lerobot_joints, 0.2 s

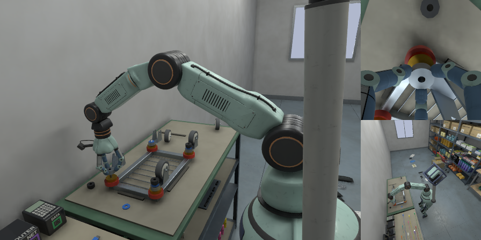R joints 3 50 67 -2 57 88, 624 -42 99, 0 -4 -100, 0 -100 4, 30, tips 0 -22 146, 20 12 146, -19 12 145. Torso joints 301. Base. Camera 7 624 607, 38 -86 -34, -92 -39 -4
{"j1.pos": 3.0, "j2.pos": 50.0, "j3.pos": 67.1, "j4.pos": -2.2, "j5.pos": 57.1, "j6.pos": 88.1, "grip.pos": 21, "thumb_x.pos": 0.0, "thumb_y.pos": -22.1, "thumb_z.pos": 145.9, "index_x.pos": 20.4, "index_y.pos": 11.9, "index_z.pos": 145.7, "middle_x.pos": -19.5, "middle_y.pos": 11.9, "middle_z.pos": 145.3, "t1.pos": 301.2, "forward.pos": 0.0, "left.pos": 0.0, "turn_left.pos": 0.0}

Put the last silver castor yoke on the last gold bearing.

{"j1.pos": 2.9, "j2.pos": 51.0, "j3.pos": 67.3, "j4.pos": -2.4, "j5.pos": 55.9, "j6.pos": 88.3, "grip.pos": 10, "thumb_x.pos": 0.0, "thumb_y.pos": -6.6, "thumb_z.pos": 139.4, "index_x.pos": -2.8, "index_y.pos": -0.2, "index_z.pos": 131.8, "middle_x.pos": 4.5, "middle_y.pos": 0.8, "middle_z.pos": 131.3, "t1.pos": 301.1, "forward.pos": 0.0, "left.pos": -0.2, "turn_left.pos": 0.0}
